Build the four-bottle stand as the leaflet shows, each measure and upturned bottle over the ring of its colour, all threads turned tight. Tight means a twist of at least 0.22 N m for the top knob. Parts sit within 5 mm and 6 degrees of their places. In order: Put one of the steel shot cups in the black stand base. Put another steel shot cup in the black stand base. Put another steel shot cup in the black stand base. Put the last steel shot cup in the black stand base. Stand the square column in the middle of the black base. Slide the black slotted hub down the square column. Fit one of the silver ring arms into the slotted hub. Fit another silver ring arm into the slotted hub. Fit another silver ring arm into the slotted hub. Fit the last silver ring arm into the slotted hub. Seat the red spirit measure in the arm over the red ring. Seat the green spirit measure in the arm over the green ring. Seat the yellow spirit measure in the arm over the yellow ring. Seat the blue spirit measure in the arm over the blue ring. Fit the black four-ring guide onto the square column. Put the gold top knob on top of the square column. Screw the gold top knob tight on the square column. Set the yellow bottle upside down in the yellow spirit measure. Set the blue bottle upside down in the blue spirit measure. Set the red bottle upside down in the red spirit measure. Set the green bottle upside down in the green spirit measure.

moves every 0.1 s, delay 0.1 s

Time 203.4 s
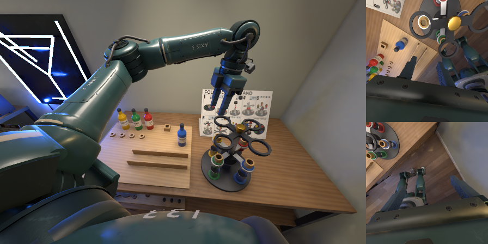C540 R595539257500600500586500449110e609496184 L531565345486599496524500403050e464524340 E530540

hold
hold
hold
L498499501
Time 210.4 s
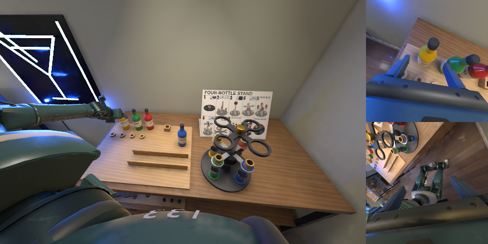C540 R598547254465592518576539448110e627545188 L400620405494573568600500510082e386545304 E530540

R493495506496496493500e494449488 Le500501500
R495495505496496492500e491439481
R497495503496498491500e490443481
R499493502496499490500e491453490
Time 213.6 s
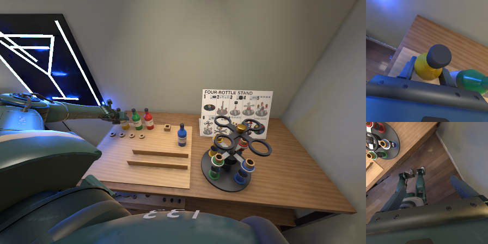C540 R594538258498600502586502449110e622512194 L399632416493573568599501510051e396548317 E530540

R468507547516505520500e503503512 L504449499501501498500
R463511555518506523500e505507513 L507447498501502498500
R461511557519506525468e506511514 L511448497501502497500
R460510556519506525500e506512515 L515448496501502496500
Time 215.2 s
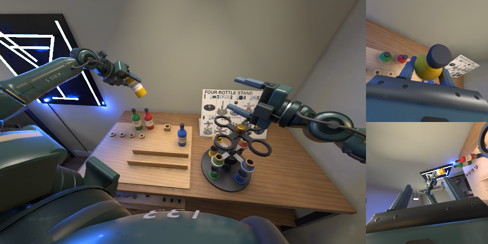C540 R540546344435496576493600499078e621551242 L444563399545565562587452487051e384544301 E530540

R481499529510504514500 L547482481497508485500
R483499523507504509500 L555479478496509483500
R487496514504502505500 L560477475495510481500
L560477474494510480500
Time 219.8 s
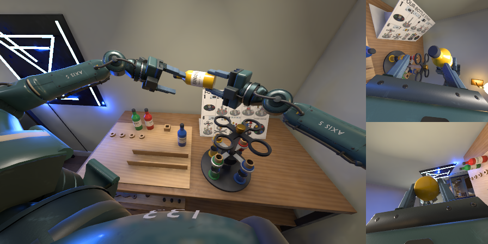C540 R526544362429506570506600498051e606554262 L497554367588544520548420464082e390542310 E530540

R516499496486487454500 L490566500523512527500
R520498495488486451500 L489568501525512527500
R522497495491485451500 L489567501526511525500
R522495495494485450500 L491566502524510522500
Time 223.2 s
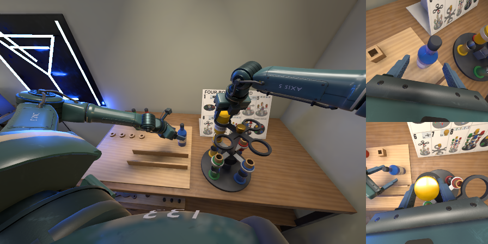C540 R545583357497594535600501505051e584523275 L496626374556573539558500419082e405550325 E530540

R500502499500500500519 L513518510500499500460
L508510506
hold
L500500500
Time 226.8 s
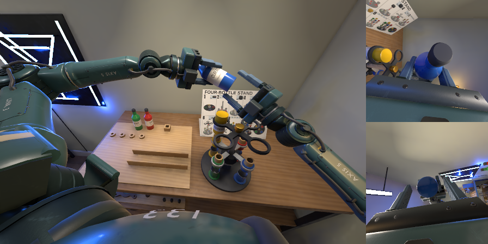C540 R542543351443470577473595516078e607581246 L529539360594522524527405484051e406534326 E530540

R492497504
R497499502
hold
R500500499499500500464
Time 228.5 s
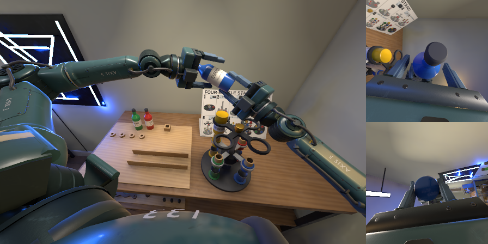C540 R538542353443472577473595515051e607578250 L529539360594522524526405484082e406534326 E530540

L493499498
L482496495
R502492497500500499500 L467492491
R507482494498499497500 L453489488
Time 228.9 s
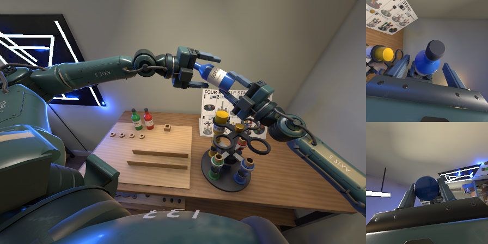C540 R538542353443472577473595515051e607578250 L524538359594522524527405484082e403535324 E530540

R511480489495495489500 L452498494502496503500
R514491483490491478500e530432487 L461515507504490508500
R517502480486488469500 L471530518505485513500
R521511477485487462500 L473541526505481517500
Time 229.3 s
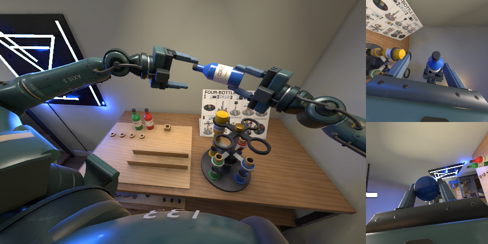C540 R543536348432495573495600503051e618557247 L506540359590528534535408484082e391541311 E530540

R522514473485485456500 L470548531505478519500
R525517471487484452500 L467551534504476521500
R527515471490483450500 L466551534503475522500
R529514472493483451500e487455504 L466550533501475522500
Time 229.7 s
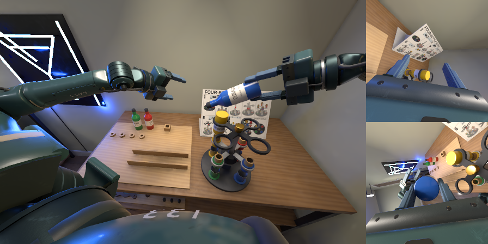C540 R552542336435555552558581488051e620533242 L493560373563547562563422494082e389542309 E530540

R530512473496482450500e486457501 L465551532499475522500
R530513474500482451500e487464498 L464550531497475522500
R529517476502482452500e490471495 L463551531495475522500e526495528
R520525484502488468500e497487495 L464551530493475521500
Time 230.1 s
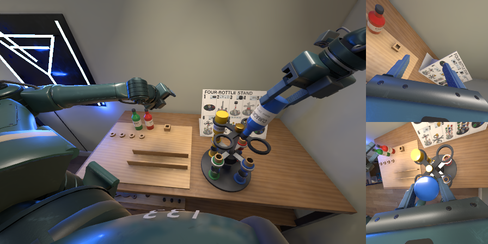C540 R565548325479590537598521504051e615515243 L478581386521562576581445522082e395542317 E530540

R507532493501494487500e502503499 L464548528491475520500
R501531498 L464550526489475519500
R499522500500499500500 L465549526487475518500
R498510500 L465548525486476517500
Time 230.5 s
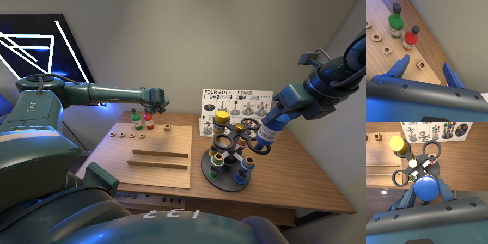C540 R568560322495593537599501512051e615514242 L463601397476571566578473557082e409541329 E530540

L468545523486477515500
L474538518489483510500
R500499500 L482527513493491505500
L489514507497497502500
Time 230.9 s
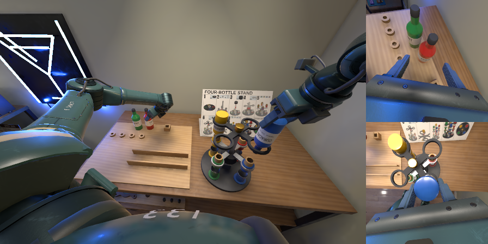C540 R568562322495593537599501512051e615515242 L451618406446573542560498580082e427547338 E530540

L496505503
hold
L501500500
hold
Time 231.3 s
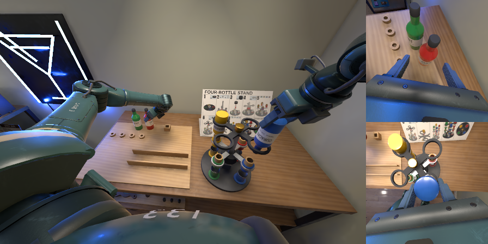C540 R568562322495593537599501512051e615515242 L449621407445573540559500580082e429549339 E530540

R499505501499500499500
R498514502497500499500
R498524502
R499528501
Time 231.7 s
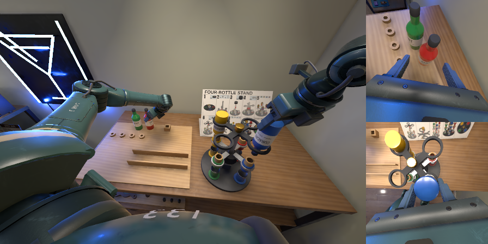C540 R567566322496594535599500512051e615516244 L449621407445573541560500580082e429549339 E530540

R500524499
R500516499
R500513500
R499513500
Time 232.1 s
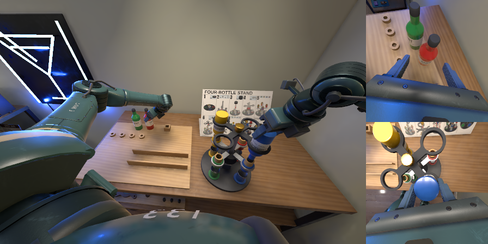C540 R567576323496594535599500512051e616520245 L449621407445573541560500580082e429549339 E530540

R500509499
hold
hold
hold
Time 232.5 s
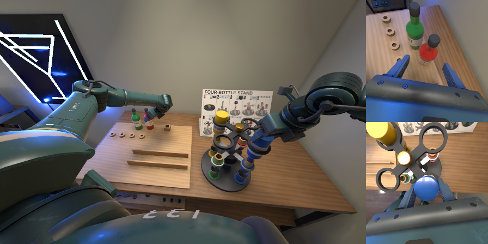C540 R567579322496594535599500512051e616522246 L449621407445573541560500580082e429549339 E530540

R500503500 L494506504
R499507500 L487513509500499500500
R499508500e500500501 L483520513
R500505500 L483522513
R500502500 L485520511501500500500
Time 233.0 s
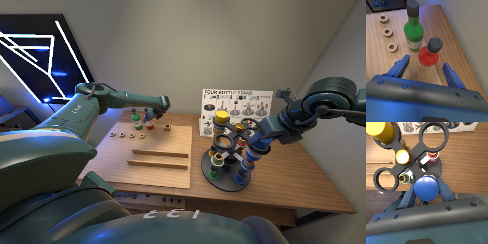C540 R567582322496594534599500512051e616523246 L445626410445573540559500581082e430551339 E530540

R500502500500500500519 L487516509501500500460
R500500500 L493509506
hold
hold
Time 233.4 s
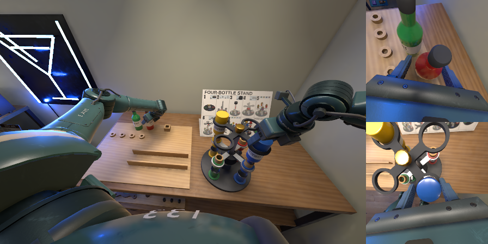C540 R567583323496594535599500512063e616523246 L440633414444573540559500581068e432555339 E530540

hold
hold
R500498500 L500498500
R500488500 L500487499
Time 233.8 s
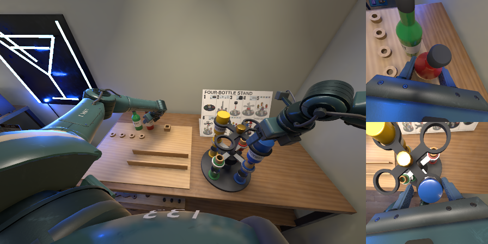C540 R567583323496594535599500512070e616523246 L440633414445573540559500581051e432556339 E530540

R499476501500501502500 L502474498501502499500
R495466503499504510500 L514462494506508495500
R491462507499508520508 L528458487511514490500
R485466514499514531500 L540456481515518486500
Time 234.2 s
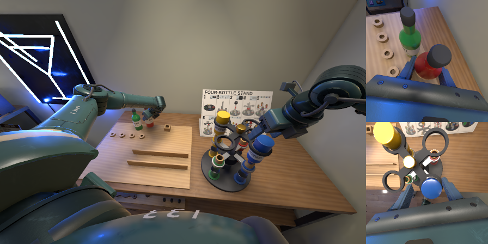C540 R567575323491594534599506510070e616521245 L442624413449573545562496578051e426550337 E530540

R481473519500517540500e509520494 L544458478515520483500
R480476522503519545500 L547458477515522481500
R481474523507519546500 L548457476514522480500
R482472523510519545500 L549456474512522479500
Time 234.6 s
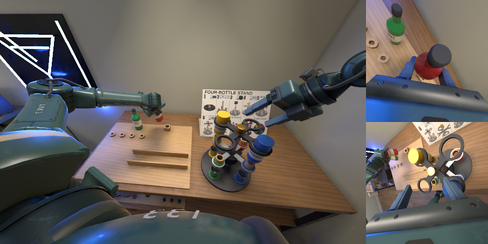C540 R560561331453578542582556489078e620528242 L459606405482569571577465553051e408544328 E530540

R484471524513519544500 L550456474510523477500
R486470524515519542500e505533492 L549455473508523476500
R487471523517518539500 L549455472507523476500e484498483
R486478519514514529500 L548454471505523476500e488497487
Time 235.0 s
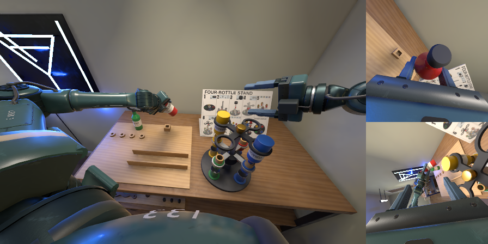C540 R554549341433530568530595487078e623543238 L479588394527556578573435521051e398544319 E530540

R484488514509508517500 L547454471503523475500e492497491
R488495508505503507500 L547454470500523475500e496499496
L546454469499522475500e501499500
L545453468497522475500e505497505
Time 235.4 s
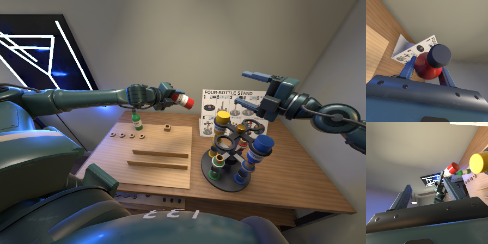C540 R549544347439500579500600500078e622547241 L499571382567536565549413498051e394543315 E530540

R500499499500500500500 L544453468495523475500e510495510
L541455469493522477500
L539458471492520479500
L533468476493515485500
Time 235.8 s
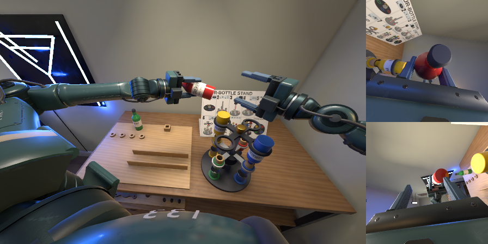C540 R548544347439500579500600500078e622547241 L518553368592512537515401494051e398541319 E530540

L526482482496508492500
L514493491498503497500
hold
R500500500
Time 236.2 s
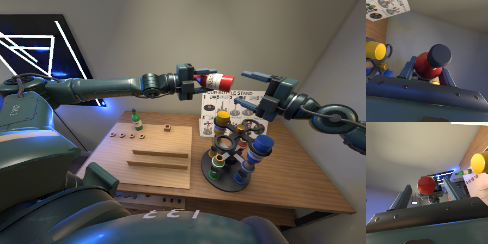C540 R548544347439500579500600500078e622547241 L529544361597501522501400500051e404541325 E530540

hold
R499500500 L500500500500500499500
R495497504500499500500
R489495508500497500500 L499499500
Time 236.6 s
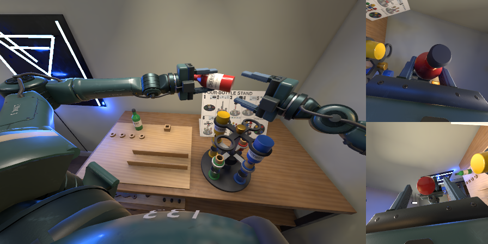C540 R548544347439500579500600500078e622547241 L529544361598500522500400500051e404541325 E530540

R484497511
R481499511
R481499510
R484500508
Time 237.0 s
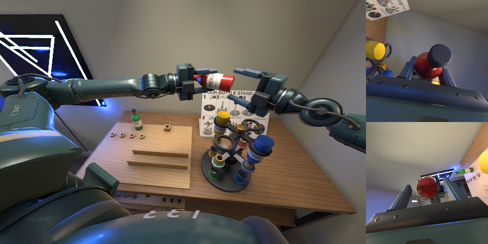C540 R542543352437500577500600500078e618547247 L529544361598500522500400500051e404541325 E530540

R491500505
hold
hold
R500500499500500500464
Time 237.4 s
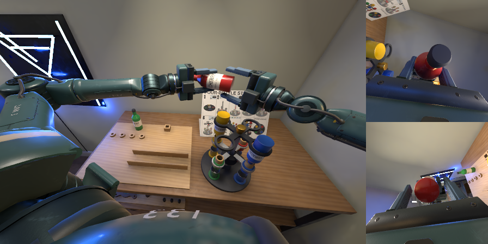C540 R538542354437500578500600500078e616542251 L529544361598500522500400500051e404541325 E530540

hold
hold
hold
hold
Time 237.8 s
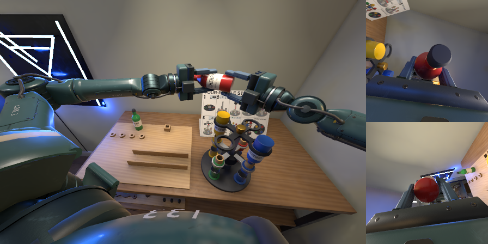C540 R538542354437500578500600500055e616542251 L529544361598500522500400500051e404541325 E530540

hold
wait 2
L500499499500500500531
hold
hold
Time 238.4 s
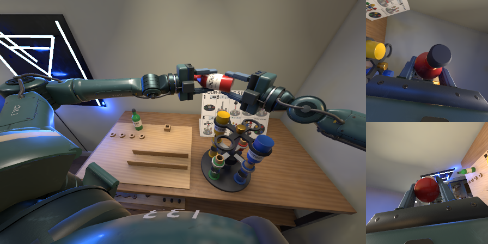C540 R538542354437500578500600500051e616542251 L529544361598500522500400500051e404541325 E530540

hold
hold
hold
L494501499
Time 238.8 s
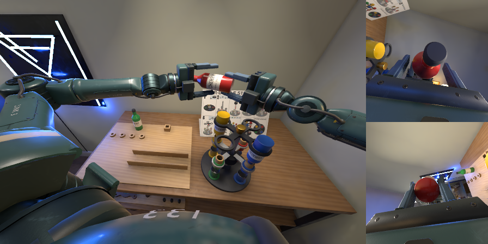C540 R538543354437501578501600500051e616542251 L529544360598500522500400500082e404541325 E530540

L482501496
R502498499500499500500 L473502497501499501500
R507499497498499497500 L472506504502496504500
R512499496497499495500 L475511510503494506500
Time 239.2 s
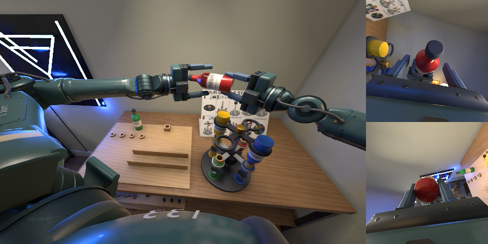C540 R538543354436501577501600499051e616543251 L522544360597500523500400499082e399538320 E530540

R514499496497498493500 L477513514504493507500
R518501498492496483500 L477521528505488512500
R524502501486493469500 L477530545507482519500
R530499502483491460500 L475537554507478523500e508490507
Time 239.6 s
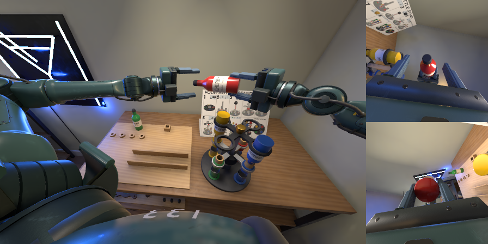C540 R544543352435517574516598492051e618540248 L512550367593509535512401494082e394536315 E530540

R533498501483490458500 L472540554505476525500e509499510
R535497501485490457500 L466544548502476526500e510504511
R536497501486490455500 L460543542501476527500e508506510
R537497501488490454500 L454544533499476527500e507510509
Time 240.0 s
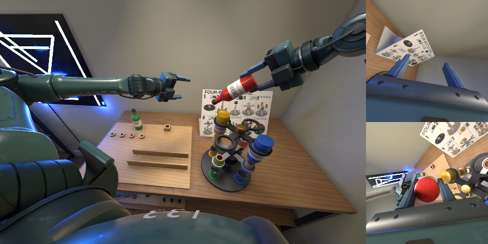C540 R557542352452569554570567476051e609520254 L500565388569534563547412497082e397534318 E530540

R537498502490490455500 L449545525497476526500e508508509
R530514502493492464500 L445544518495476525500e507507508
R520535502496495476500 L443542513493477524500
R511543501499497488500 L443542509490477523500
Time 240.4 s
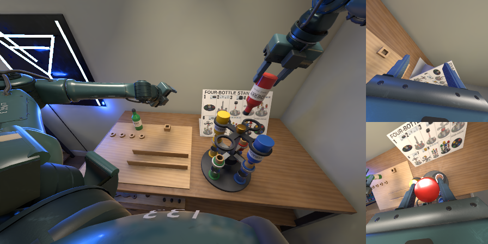C540 R571544353497593538598511482051e594508262 L479584400527556579573435521082e400537321 E530540

R504537500 L442542507489477522500
R501525499 L442542505487477521500
R499517499 L442541505485478520500
R500508500 L444539505484478518500
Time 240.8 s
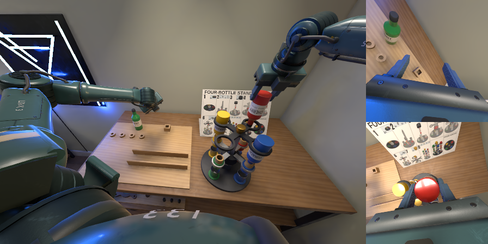C540 R574559353506593537599500484051e596512263 L455601403482569570577465554082e405538326 E530540

L446538503484478516500
L458532504488484512500
L472524505493492506500
L485513504497497502500
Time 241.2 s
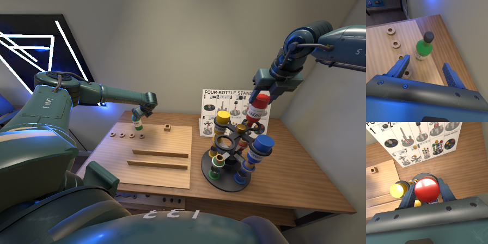C540 R574562353506593536599500484051e596513263 L433617405448573544561496579082e416541333 E530540

hold
R499499499 L500500501500500500500
hold
hold
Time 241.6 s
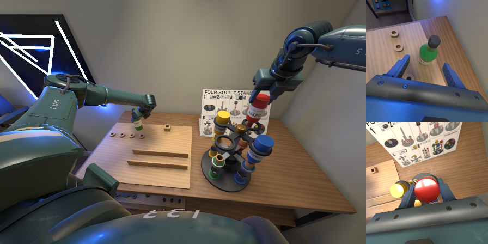C540 R574562353506593536599500484051e596513263 L430620406445573540559499581082e417543334 E530540

R501508497498500501500
R502518495497500501500
R502528495e505509501
R501530498e504509501
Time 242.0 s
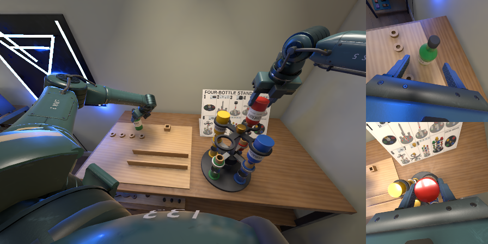C540 R574566352505594534599501484051e597515264 L430620406446573541559499581082e417543334 E530540

R500527499e503510502
R500519499500500501500e502508503
R500514499
R500513499
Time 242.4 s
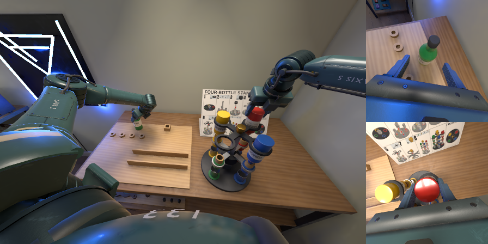C540 R574577352505594534599501484051e599519264 L430620406446573541559499581082e417542334 E530540

R500508500
R499502500
hold
hold
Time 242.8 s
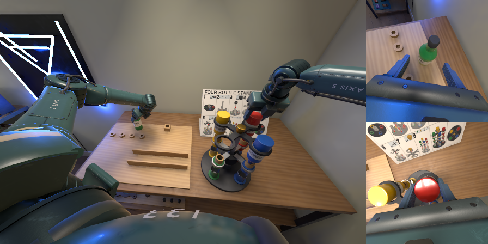C540 R574581352504594534599501484051e599520264 L430620406446573541559499581082e417543334 E530540

hold
hold
R500502500 L494507504
R500506500 L488515508
R500508500 L483522512500500501500
